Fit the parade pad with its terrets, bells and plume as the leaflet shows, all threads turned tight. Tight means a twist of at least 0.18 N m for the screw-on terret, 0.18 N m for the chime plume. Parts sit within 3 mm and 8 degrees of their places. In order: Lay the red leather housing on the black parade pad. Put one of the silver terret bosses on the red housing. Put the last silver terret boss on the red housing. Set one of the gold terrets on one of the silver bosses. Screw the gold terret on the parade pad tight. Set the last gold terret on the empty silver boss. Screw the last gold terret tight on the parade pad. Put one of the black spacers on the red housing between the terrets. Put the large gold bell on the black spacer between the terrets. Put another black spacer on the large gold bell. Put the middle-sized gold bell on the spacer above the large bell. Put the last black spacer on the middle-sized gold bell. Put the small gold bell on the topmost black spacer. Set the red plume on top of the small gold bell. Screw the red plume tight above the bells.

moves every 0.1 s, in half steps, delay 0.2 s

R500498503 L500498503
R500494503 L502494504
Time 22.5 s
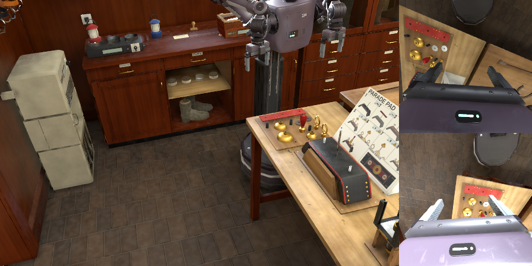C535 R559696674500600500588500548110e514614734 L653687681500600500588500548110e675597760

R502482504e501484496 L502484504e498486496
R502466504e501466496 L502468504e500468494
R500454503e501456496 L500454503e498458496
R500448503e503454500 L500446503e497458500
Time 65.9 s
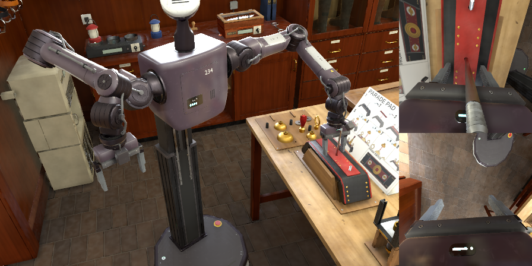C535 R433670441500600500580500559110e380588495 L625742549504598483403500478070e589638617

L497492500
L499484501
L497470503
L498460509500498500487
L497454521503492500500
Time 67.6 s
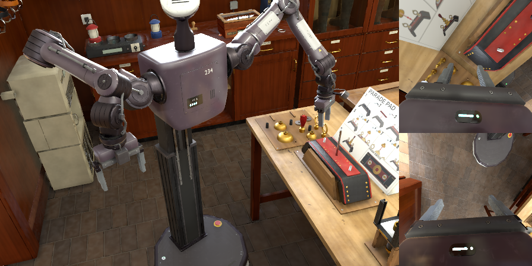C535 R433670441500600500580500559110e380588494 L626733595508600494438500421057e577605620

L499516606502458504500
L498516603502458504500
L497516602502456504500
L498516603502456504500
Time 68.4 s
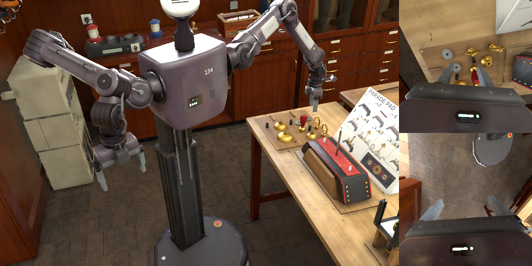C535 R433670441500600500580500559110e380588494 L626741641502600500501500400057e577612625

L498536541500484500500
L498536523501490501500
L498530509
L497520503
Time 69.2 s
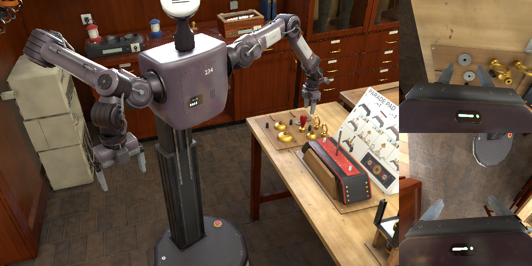C535 R433670441500600500580500559110e380588494 L627755655500600500522500403057e582627625

hold
hold
L497506503
L497516503
L497532503
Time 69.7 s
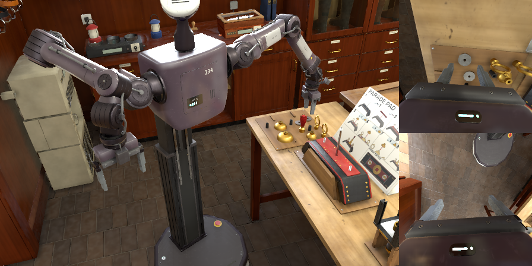C535 R433670441500600500580500559110e380588494 L627755656500600500522500403057e582627625

L497544503
L499544501
L497538500
L497526500
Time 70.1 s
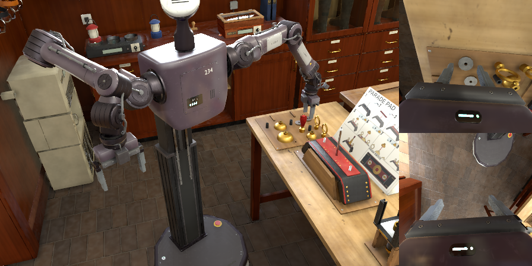C535 R433670441500600500580500559110e380588494 L626763656499600500522500403057e584634624

L497514500
hold
hold
hold
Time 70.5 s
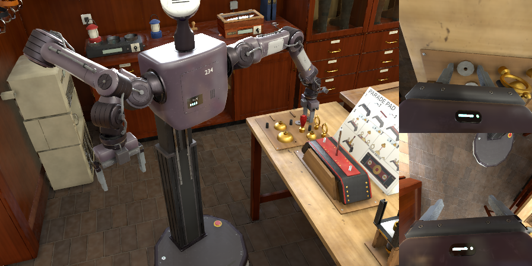C535 R433670441500600500580500559110e380588494 L626769656500600500522500403057e585641621

L497498500499500499460
L497498500499500499460
L496498502500500500460
L497498500500500500460
L499498499500500500460
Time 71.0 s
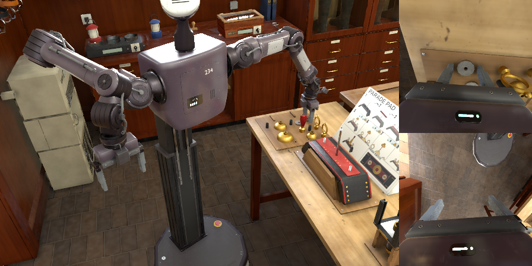C535 R433670441500600500580500559110e380588494 L626768656500600500522500403051e585641621

hold
hold
hold
hold
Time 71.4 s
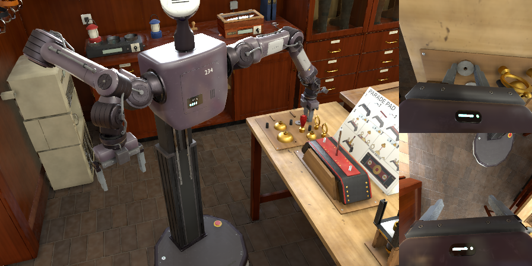C535 R433670441500600500580500559110e380588494 L626769656500600500522500403041e585641621

hold
L499492501
L499484501
L497470500
L496456499
L497436495
L498422487
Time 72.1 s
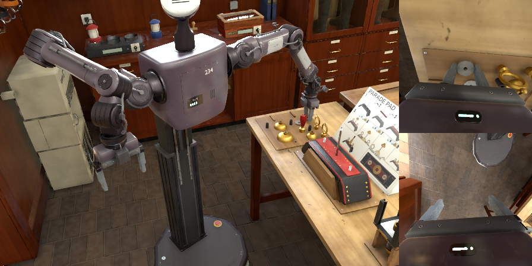C535 R433670441500600500580500559110e380588494 L626765656500600500522500403041e585637623

L499414477e468426517
L497414465
L497418449
L498426436
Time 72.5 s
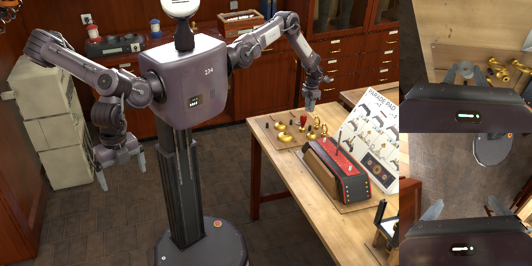C535 R433670441500600500580500559110e380588494 L626750653500600500522500403041e579622626

L500438422
L500448414
L498454407
L498460404
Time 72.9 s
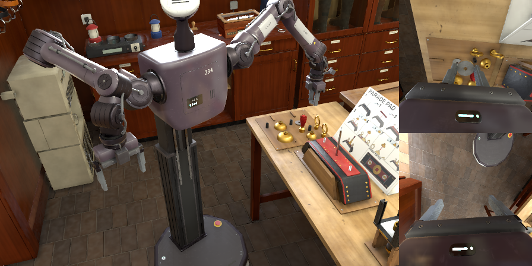C535 R433670441500600500580500559110e380588494 L626733639500600500522500402041e573608626

L498462404
L498464404
L499464402
L499464402
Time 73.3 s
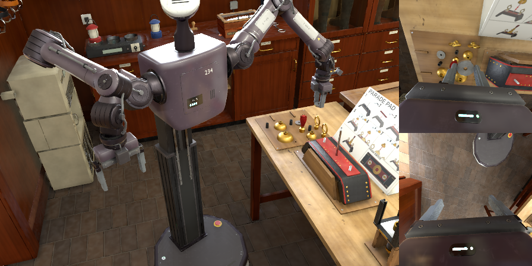C535 R433670441500600500580500559110e380588494 L627724618500600500522500402041e571602624

L499462402e510506495
L499464402
L499464402
L498464404
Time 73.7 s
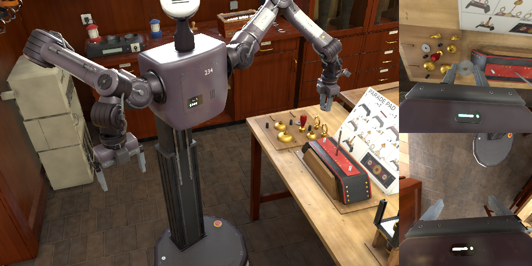C535 R433670441500600500580500559110e380588494 L627716596500600500522500403041e572601622

L499464402
L499464402
L499462402
L499462402e540516455
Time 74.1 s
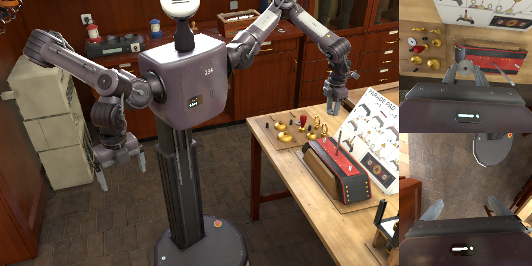C535 R433670441500600500580500559110e380588494 L627709574500600500522500403041e577604619

L501462404e530480433
L499464402e523460418
L497466398
L496476400499500499500
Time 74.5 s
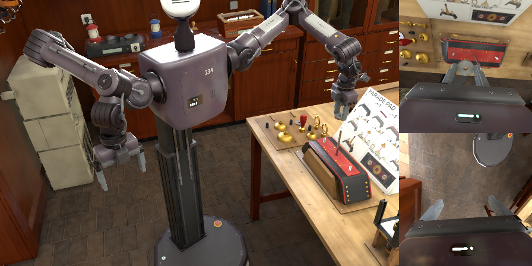C535 R433670441500600500580500559110e380588495 L627701553500600500523500403041e585606609

L498494407
L498514418
L499538435
L499558450
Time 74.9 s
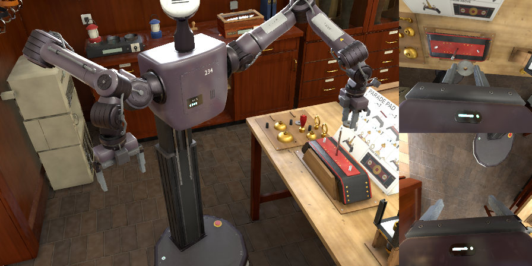C535 R433670441500600500580500559110e380588495 L627697531500600501523501403041e589600590

L500574470
L501582484
L501578496
L501568501
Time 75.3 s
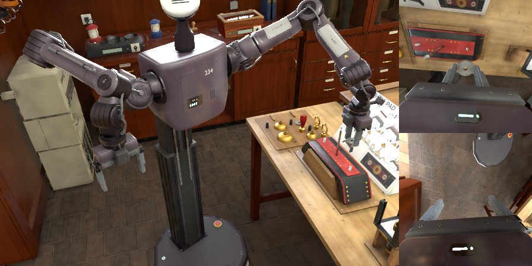C535 R433670441500600500580500559110e380588495 L627709519500600501523501403041e593604577

L500554503
L499538501
L499522501
L497510503
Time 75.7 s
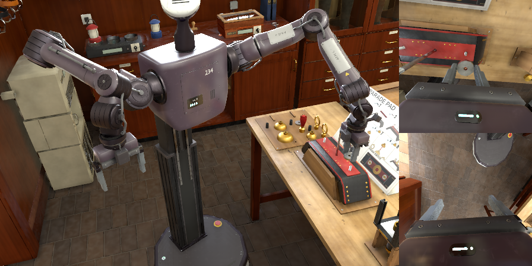C535 R433670441500600500580500559110e380588495 L628725518500600500523500403041e596611572

hold
hold
L499498501
hold
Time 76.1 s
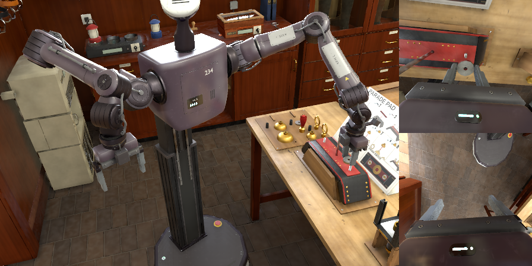C535 R433670441500600500580500559110e380588495 L627729518500600500523500403041e596613571

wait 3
L504502504
L513506506
L517512508
L516516506
L510520504
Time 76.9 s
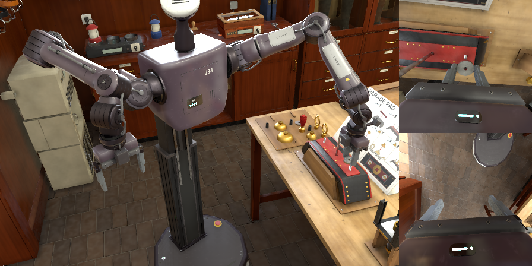C535 R433670441500600500580500559110e380588495 L629729519500600500523500403041e597613570

L501522501
L499518501
L499512501
L499508501
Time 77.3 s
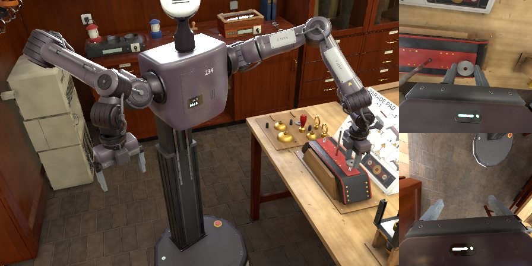C535 R433670441500600500580500559110e380588495 L632734519500600500523500403041e597616568

L497508503
hold
L499500501
hold
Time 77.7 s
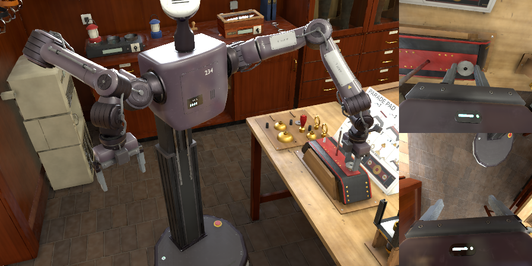C535 R433670441500600500580500559110e380588495 L631737519500600500523500403041e598618568

hold
L499502501
L499506501
L499510501
L499512501
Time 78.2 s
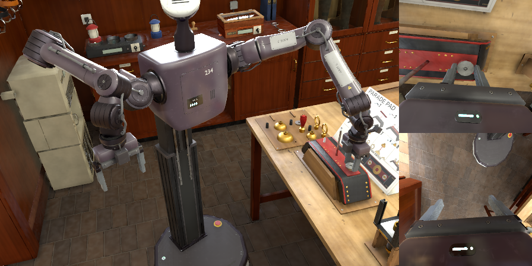C535 R433670441500600500580500559110e380588495 L632738519500600500523500403041e598618567

L499510501
L499506501
hold
hold
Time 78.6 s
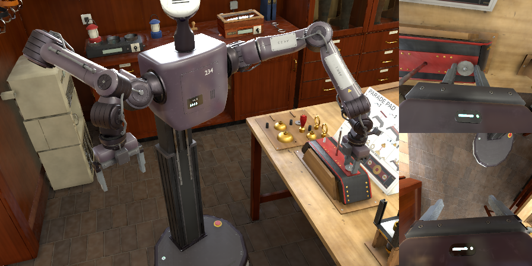C535 R433670441500600500580500559110e380588495 L632740519500600500523500403041e598620566

hold
L499500501500500500516
hold
hold
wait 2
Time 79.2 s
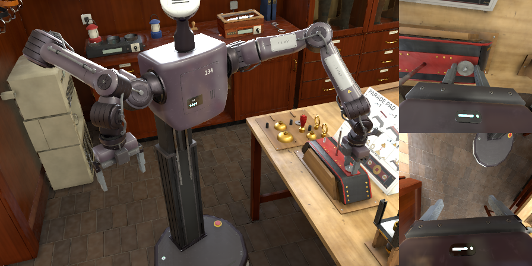C535 R433670441500600500580500559110e380588495 L632741519500600500523500403041e598620566

hold
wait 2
L497492503
L499484501
L499470501
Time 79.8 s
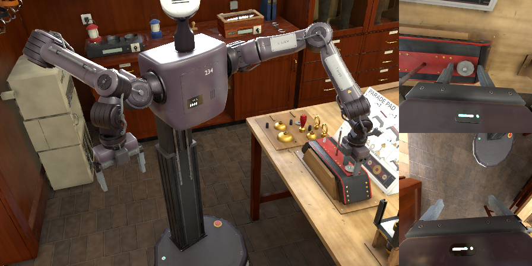C535 R433670441500600500580500559110e380588495 L632741519500600500523500403057e598620566

L499454501
L499434501
L497420503
L496408507
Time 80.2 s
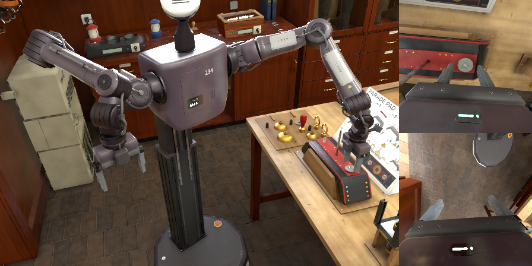C535 R433670441500600500580500559110e380588495 L632735519500600500523500403057e597617568

L495400514
L494406527500498500500
L492420544501494501500e478460545
L491440564501492501500
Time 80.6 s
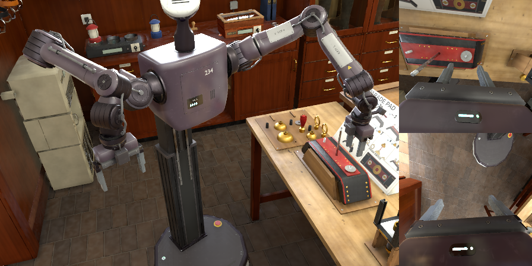C535 R433670441500600500580500559110e380588495 L631715520501600500523499403057e594606576

L489460579500490500500
L485482591500490500500
L486498600500490500500
L484510604501488501500
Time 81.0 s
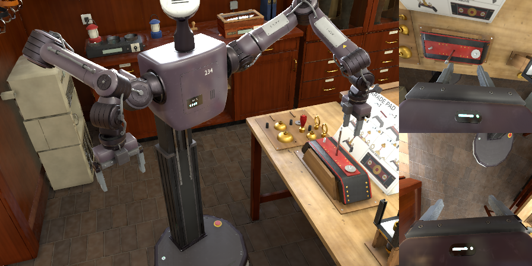C535 R433670441500600500580500559110e380588495 L629701533500600500528499404057e589600591

L484516604501488501500e472518577
L483520603501488499500e462504566
L482520604501488499500e455486553
L480520606500488500500
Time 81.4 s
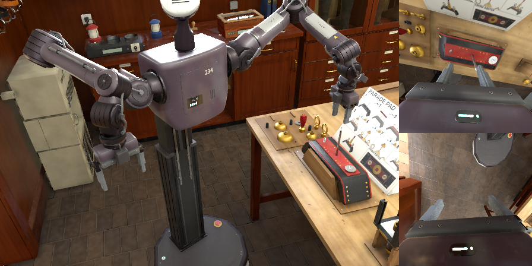C535 R433670441500600500580500559110e380588495 L626703556500600499536500407057e584605611

L480520606501486501500
L483520606501486501500
L486520606500488500500
L483522606501488499500
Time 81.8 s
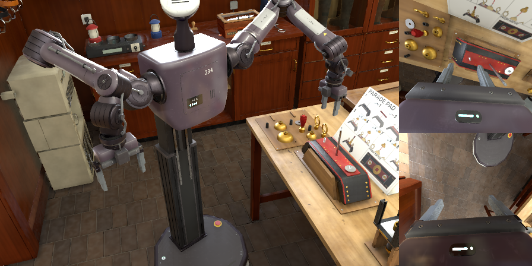C535 R433670441500600500580500559110e380588494 L623708578500600500545500411057e573601621

L482520604501488499500
L482520604500488500500
L482520604500488500500
L483522603500488500500
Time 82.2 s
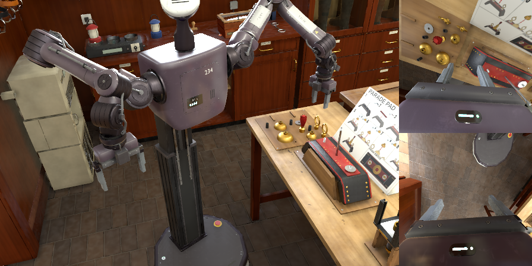C535 R433670441500600500580500559110e380588494 L619713602500600500553500415057e564596626

L484526601500488500500
L485534597500488500500
L485542591501490499500
L486556579501492499500
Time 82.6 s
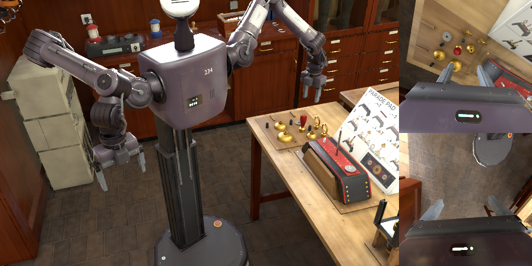C535 R433670441500600500580500559110e380588494 L616718625500600499561500421057e560596628

L488568564500492500500
L491576546500494500500
L495580533501496499500
L495578520
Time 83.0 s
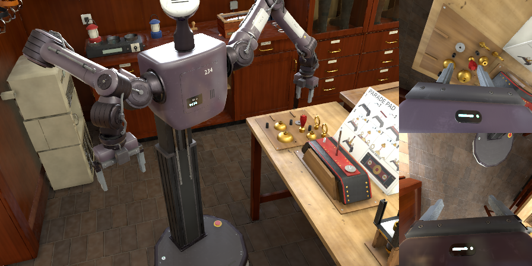C535 R433670441500600500580500559110e380588494 L614731642500600499567499425057e564603631

L498570509
L497554503
L497538500
L497522500
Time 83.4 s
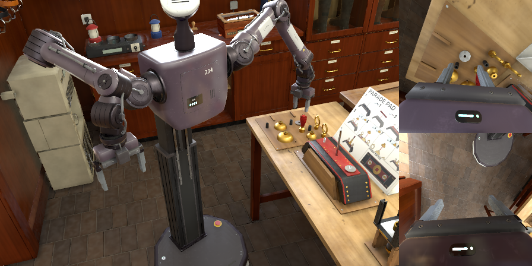C535 R433670441500600500580500559110e380588494 L613748647500600499568500427057e571616632

L497510500
L497504500
hold
hold
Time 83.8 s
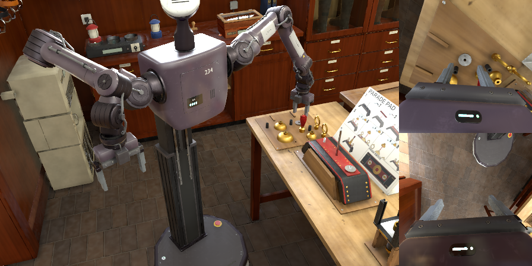C535 R433670441500600500580500559110e380588494 L613755647500600500568500427057e574620631

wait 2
L497506500
L497516500
L497530500
L499542501
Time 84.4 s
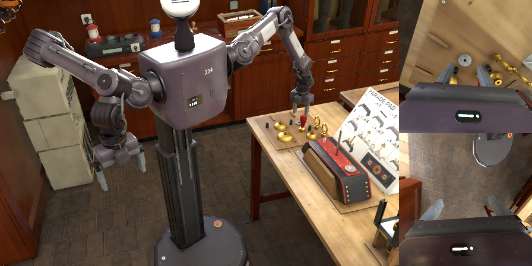C535 R433670441500600500580500559110e380588494 L613756647500600500568500427057e574621631

L499544501
L497538500
L497526500
L497514500
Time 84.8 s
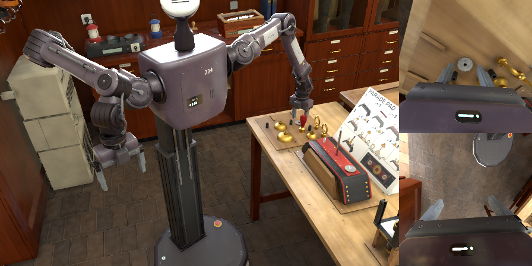C535 R433670441500600500580500559110e380588494 L613764647500600500568500427057e578628629

L497504500
hold
hold
L497498500500500500460
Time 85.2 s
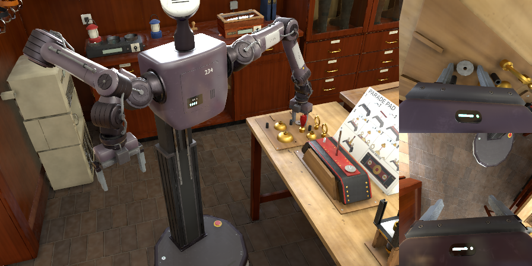C535 R433670441500600500580500559110e380588494 L613768647500600500568500427057e581631627

L497498500500500500460
L499498501500500500460
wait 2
L497498500500500500460
L497498500500500500490
L497498500500500500490
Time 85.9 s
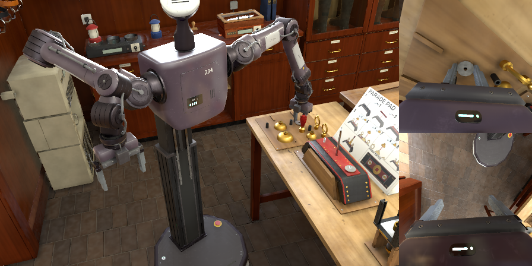C535 R433670441500600500580500559110e380588494 L613768647500600500568500427038e581632627

L497498500500500500490
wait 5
L497492500
L497484500
L497470500
L497454500
L497434500e464448522
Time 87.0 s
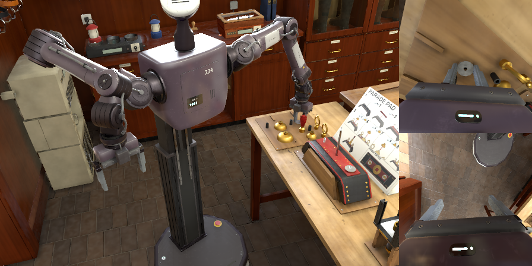C535 R433670441500600500580500559110e380588494 L613767647500600500568500427038e580630627

L497418495
L496410486
L497406476
L501412460
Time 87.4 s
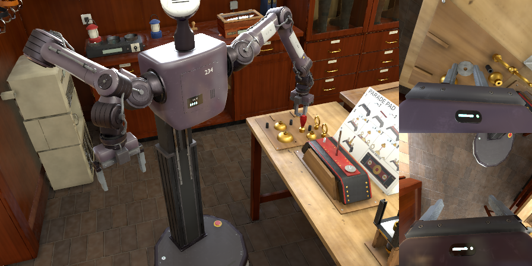C535 R433670441500600500580500559110e380588494 L613753647500600500568500427038e573619632

L501422445
L503436428
L503450416
L503464406
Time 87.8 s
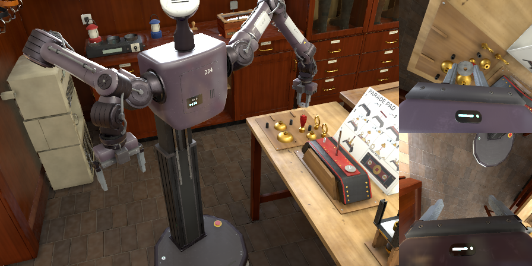C535 R433670441500600500580500559110e380588494 L613734638500600500568500427038e565605632

L505472399e501500499
L503480398
L503482395
L504482396
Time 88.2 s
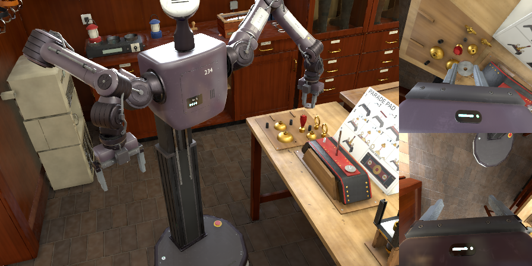C535 R433670441500600500580500559110e380588494 L614726618500600500568500427038e563601631

L504482396
L504482396
L503486398
L502496405
